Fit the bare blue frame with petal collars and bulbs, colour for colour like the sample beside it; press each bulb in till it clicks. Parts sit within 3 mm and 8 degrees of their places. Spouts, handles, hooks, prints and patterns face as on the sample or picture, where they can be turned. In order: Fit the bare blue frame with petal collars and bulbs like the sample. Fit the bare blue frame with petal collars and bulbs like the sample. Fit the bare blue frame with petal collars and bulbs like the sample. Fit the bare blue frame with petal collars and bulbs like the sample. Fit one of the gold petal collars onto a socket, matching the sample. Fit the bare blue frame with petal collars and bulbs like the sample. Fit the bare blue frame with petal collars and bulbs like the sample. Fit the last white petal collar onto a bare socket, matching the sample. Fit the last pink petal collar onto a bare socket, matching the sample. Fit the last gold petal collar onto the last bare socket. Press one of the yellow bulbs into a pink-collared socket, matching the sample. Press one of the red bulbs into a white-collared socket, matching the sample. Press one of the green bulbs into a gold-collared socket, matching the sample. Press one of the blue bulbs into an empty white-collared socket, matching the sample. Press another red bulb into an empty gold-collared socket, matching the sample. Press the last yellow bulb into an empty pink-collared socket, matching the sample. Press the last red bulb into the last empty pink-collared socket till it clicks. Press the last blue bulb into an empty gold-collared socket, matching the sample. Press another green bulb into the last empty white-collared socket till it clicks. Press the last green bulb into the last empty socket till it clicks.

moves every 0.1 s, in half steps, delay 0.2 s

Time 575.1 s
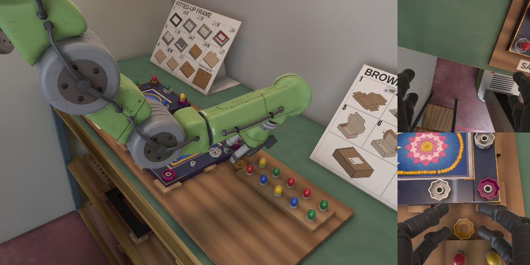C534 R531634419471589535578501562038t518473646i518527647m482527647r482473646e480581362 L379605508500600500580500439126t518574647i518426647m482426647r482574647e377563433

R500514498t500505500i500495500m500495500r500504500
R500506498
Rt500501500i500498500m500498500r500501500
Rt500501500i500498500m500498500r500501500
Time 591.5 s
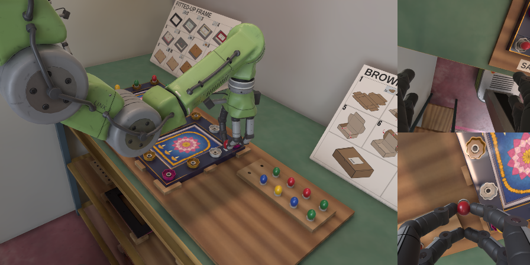C534 R520620417501600499465501594013t519486646i518515646m482507643r482494643e465579365 L379605508500600500580500439126t518574647i518426647m482426647r482574647e377563433

R393500536500488502500
R393502536500488502500
R393502536500490502500
R393500536500490502500
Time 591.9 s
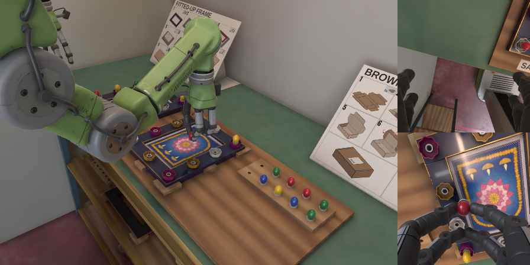C534 R498620425501600499458501591013t519486646i518515646m482507643r482494643e456581363 L379605508500600500580500439126t518574647i518426647m482426647r482574647e377563433

R393500534500490502500
R397500533502492502500
R411504530502494502500
R426506524500494502500
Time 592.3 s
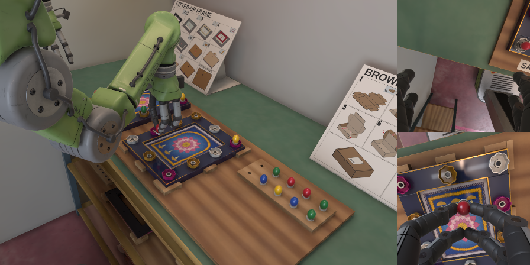C534 R475620432501600499451501587013t519486646i518515646m482507643r482494643e450582364 L379605508500600500580500439126t518574647i518426647m482426647r482574647e377563433

R449508515
R471508509
R486504501
R496500498
